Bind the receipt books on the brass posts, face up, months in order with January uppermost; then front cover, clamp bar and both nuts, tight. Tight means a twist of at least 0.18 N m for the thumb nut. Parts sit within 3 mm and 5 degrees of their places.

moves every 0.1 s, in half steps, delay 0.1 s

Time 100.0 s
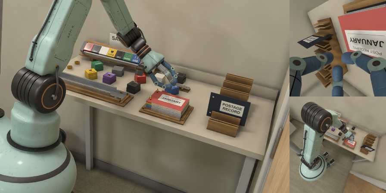C530 R539643530571561467497550586017t500483646i514508646m486508646e461541503

R575498471544538476500i501501500
R575508471541534477500
R569524473532528482500
R560534477525520487500
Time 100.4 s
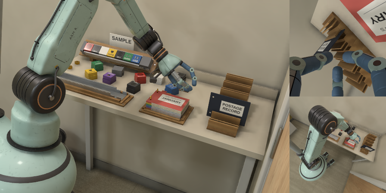C530 R556643524573560466530517594020t500482646i516509647m484509646e467544502

R545536482518514490500
R531530485511508494500
R516518492505504496500
hold
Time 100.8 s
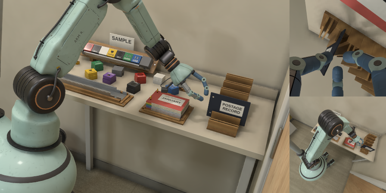C530 R566650520573559466542501591020t500482646i516509647m484509647e475549504

hold
hold
hold
hold
R508506497
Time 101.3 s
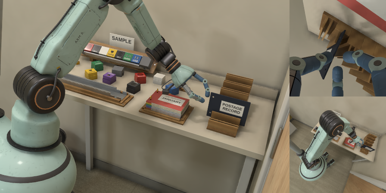C530 R567651519573559466542500591020t500482646i516509647m484509647e476550504

R516512492
R526520489
R531526487
R529524486
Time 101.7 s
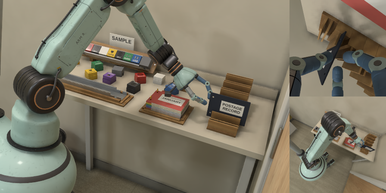C530 R570653518573559466542500591020t500482646i516509647m484509647e478552505

R519516489
R509506495
hold
R500500500
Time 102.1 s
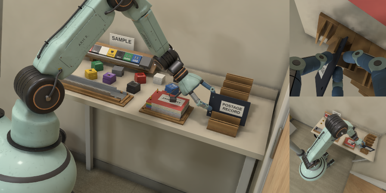C530 R574657516573559466542500591020t500482646i516509647m484509647e482555505

Rt500505500i496497500m504498500
hold
Rt500505500i496497500m504498500
Rt500505500i495498500m505498500
Rt500505500i495498500m504498500
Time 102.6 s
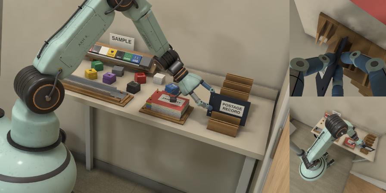C530 R574657516573559466542500591011t500487646i512507647m488507647e482555505

Rt500499500i495498500m505497500
Rt500499500i495497500m505496500
Ri499499499m505496499
Rt500507497i493496495m507495495
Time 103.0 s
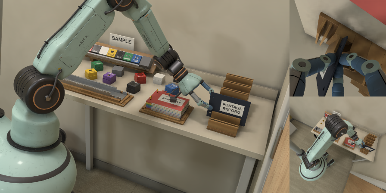C530 R574657516573559466542500591005t500487647i507505647m492505648e482555505

Rt500518490i481489485m519489485
Rt500526483i471483475m528484474
Rt500527482i470482472m530483472
Rm529483473
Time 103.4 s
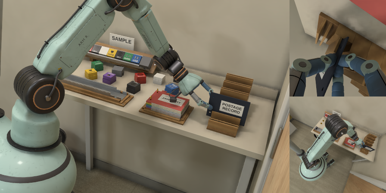C530 R574657516573559466542500591000t500490646i505503645m495503646e482555505

Ri471483473
Rt500525483
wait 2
R489486506
R474472511
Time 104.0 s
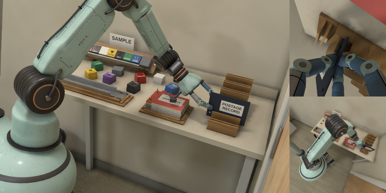C530 R574657516573559466542500591000t500491646i505503645m495503645e482555505

R452458521
R432452530
R414456539
R403466545
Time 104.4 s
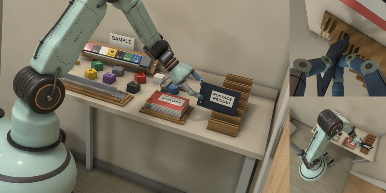C530 R563648521574559466542500591000t500491646i505504645m495504645e474548503

R417478540495500504500
R436488529489498506500
R450496522479498512500
R455500518464498519500
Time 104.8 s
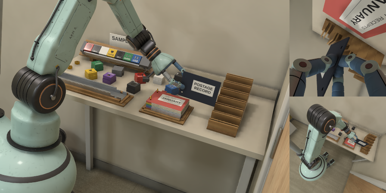C530 R546643528572559464541506591000t500491646i505503645m495504645e465544504

R455504518451496528500
R457508517440494534500
R460512514434494536500
R464514513432494537500
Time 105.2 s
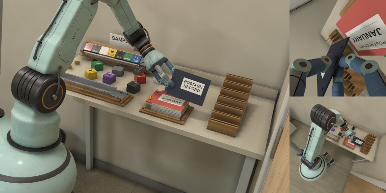C530 R536644531562555444531548582000t500491646i505503645m495504645e465548512

R467514509434492534500
R469514509437492533500
R469514509439494532500
R471516508439494532500
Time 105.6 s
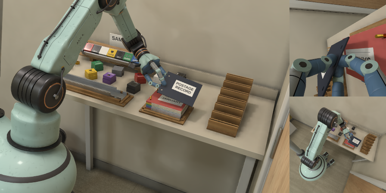C530 R529646533553538424510586549000t500491646i505503645m495504645e468560524

R471518508444494528500
R472520506453496523500
R477524506468496518500
R481528507482498510500
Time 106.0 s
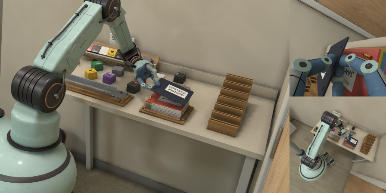C530 R522650535550517415489599513000t500491646i505503645m495504645e469573534

R487524505492500503500
R491520503
R494512502
R498506501
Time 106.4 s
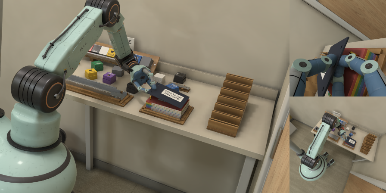C530 R520654536550514415486599508000t500491646i505503645m495504645e468579538

hold
hold
hold
R484504508499500496500
R469506515496500495500
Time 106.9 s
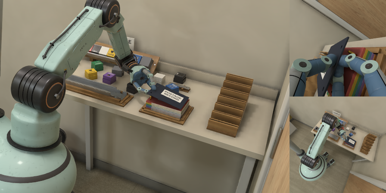C530 R520655536550514415486599508000t500491646i505503645m495504645e468579538

R477508512499500498500
R492510503503500501500
R499510498504500505500
R500506500505500507500t500519488i477486481m523486481
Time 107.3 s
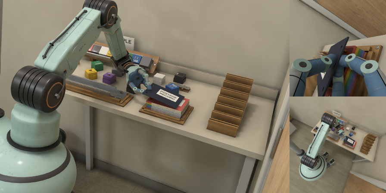C530 R515657538551513415488599507000t500491646i505503645m495504645e466581540

Rt500507497i491495495m509495495
R500502500t500499500i501501500m499501500
R502504499t500497500i503502500m498502500
R498506501502500499500t500496499i504502499m496502499
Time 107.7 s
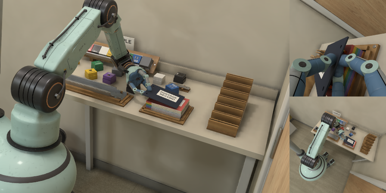C530 R515657538550516415485598509001t500489646i506504646m494504646e466580540

R487504507506496494500t500490499i510505500m490505500
R474504511511490490500t500489500i509505501m490505501
R467502514511486494500t500491500i508504501
R465498515509482501500t500499501i504502501
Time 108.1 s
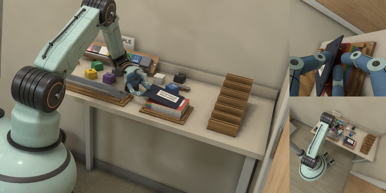C530 R513658539554518418488598514020t500479646i514508645m486508646e464579540

R481490511512472509500t500503501m498501500
R496482506516462516500
R504478501517458519500
R508476497516456520500
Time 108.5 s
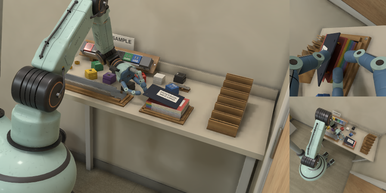C530 R509657542568529432479596520026t500479647i518510646m482510647e457568536

R509476497514456523500
R508478497512460523500
R504488499507476514500
R502496499
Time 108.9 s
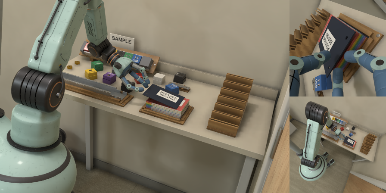C530 R511653542579547460457588520026t500479647i518510646m482511646e454551521

hold
hold
R509500495502502499500
R518502490504502499500
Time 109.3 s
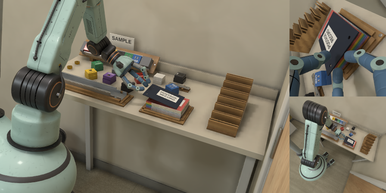C530 R511652542579549464455587519026t500479647i518510646m482511646e453549519

R520502491
R516502492
R515502495
R515504495
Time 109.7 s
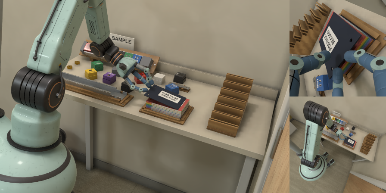C530 R515653540579549464455587521026t500479647i518510646m482511646e455549518

R511504496
R505506496
R501510497
R500516500
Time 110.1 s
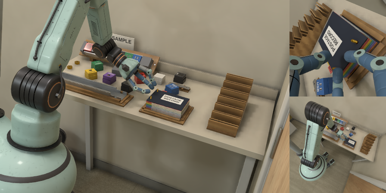C530 R517654539579549464456587521026t500479647i518510646m482511646e456549518

R500516500
R500514500
R500510500
hold
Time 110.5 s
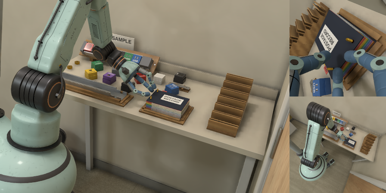C530 R517657539579549464456587521026t500479647i518510646m482511646e457551520

hold
hold
R498480501502500506500t500488499i510506500m490506500
R498460505507502513500t500486499i512507500m488507500
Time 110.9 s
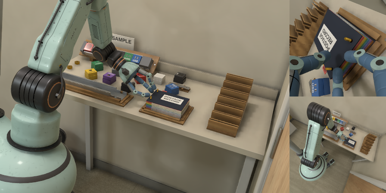C530 R517657539579550464455587521026t500479647i518511646m482511646e457551520

R506450517517514517500t500489500
R521452535524530519500i506503500
R543470557531552517500
R563488571539570514500
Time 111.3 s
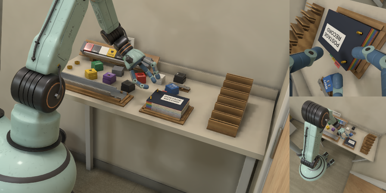C530 R519647544566564460450577541053t500466647i530517646m470517647e456545512

R573498576543574514500
R576498577546574516500
R574498578548570517500
R573500574549564519500
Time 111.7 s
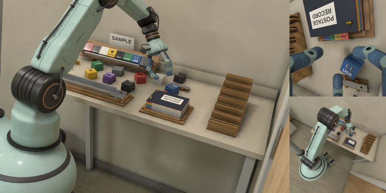C530 R534647561533584456478552582054t500465647i530517646m470517647e469558521

R566508568549556519500
R557520558544546516500
R550532550539538514500
R541540543534530511500
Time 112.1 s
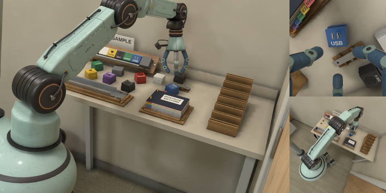C530 R546650576507598479509520597054t500465647i530517646m470517647e484575525

R530538532526522508500
R519528523518514504500
R510516511
R504506505504502501500
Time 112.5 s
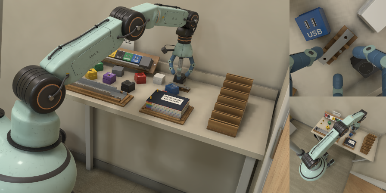C530 R552657582499600495523505597054t500465647i530517646m470517647e491585525

hold
hold
hold
R503510501500504500500t500499500
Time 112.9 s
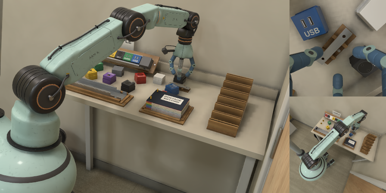C530 R552657583499600496523504597054t500465647i530517646m470517647e491585525

R504522501500508500500
R507532502500512500500
R510536503500514500500
R507536502500510500500
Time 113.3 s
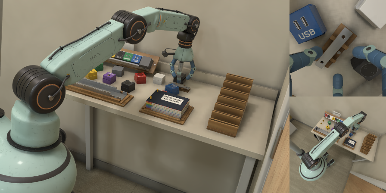C530 R553662583499600496530504595054t500465647i530517646m470517647e492588525

R503530501
R500522500500502500500
R500514500
hold
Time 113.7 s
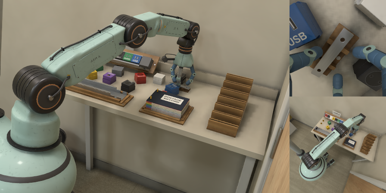C530 R554668583498600496533504594054t500465647i530517646m470517647e493592526

Rt500501500
R501500502t500505499i495498499m505497499
Rt500505500i496498500m504498500
R501500504t500504500i496498500m503498500
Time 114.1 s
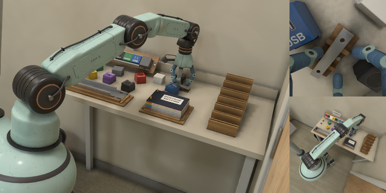C530 R554669583498600496533504594049t500467646i528516646m472516646e494593526

Rt500503499i497498499m503498499
R501502502t500504500i497498500m503498500
R501500502t500502500i498499500m503498500
R501500504t500505498i494497498m506497498
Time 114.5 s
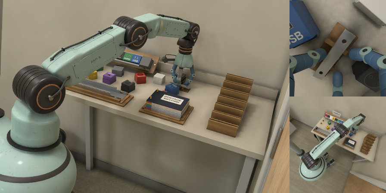C530 R554669584498600496533504594041t500472646i525514646m476514646e494594526

R501500504t500504500i497498500m503498500
Rm503499501
R501500504t500502502i499499502m501499502
Rt500504501i498499501m503498501
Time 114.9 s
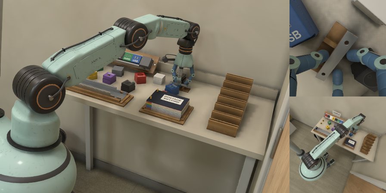C530 R554669585498600496533504594033t500476646i521512646m479512646e494595527

Rt500505500i497498500m504497500
Rt500506500i496497500m505497500
R500500500t500501500i496497500m502499500
Ri495497500m500500499
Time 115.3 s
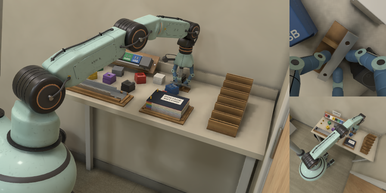C530 R555669585498600496533504594026t500480648i519511647m483510647e494596527

Ri495497499
Rt500503499i499499499m501499499
Rt500507498i496497498m506496498
Rt500510496i493495496m510493496
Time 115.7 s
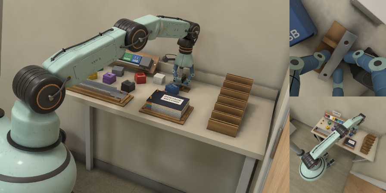C530 R555669585498600496533504594024t500479648i516510647m483511646e494596527

Ri492494496
hold
Rm505495497
hold
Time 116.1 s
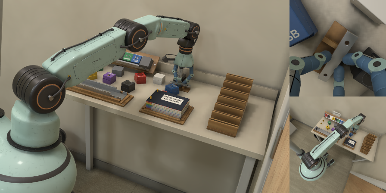C530 R555669585498600496533504594018t500480647i512510645m488510645e494596527

hold
R500494500
R500482500
R499456498
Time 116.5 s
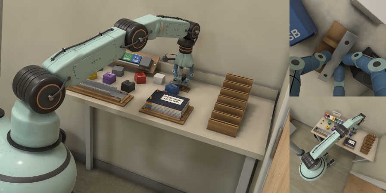C530 R555668585498600496533504594018t500480647i512510645m489510645e494596527

R499434496
R494426489500508500500
R488432479500518500500m503494498
R480452461500536500500
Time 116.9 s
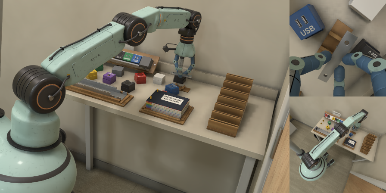C530 R554655583498600497537504593018t500480647i512510645m489510645e493590526

R469470441500554500500
R458486422500574500500
R449494410500588500500
R446498402500596500500
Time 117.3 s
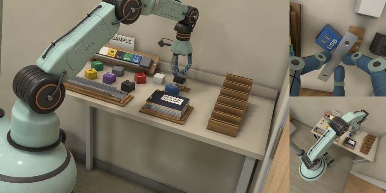C530 R546649570498600498574503567018t500480647i512510645m488510645e486568516

R445500398499598503500
R444502401499596503500
R445502403499594503500
R453508415499580503500
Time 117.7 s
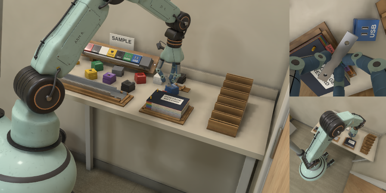C530 R534649548497600500600503501018t500480647i512510645m488510645e476549503

R463514432498562501500
R476516456498540501500
R485514476498522501500
R494508489498510501500
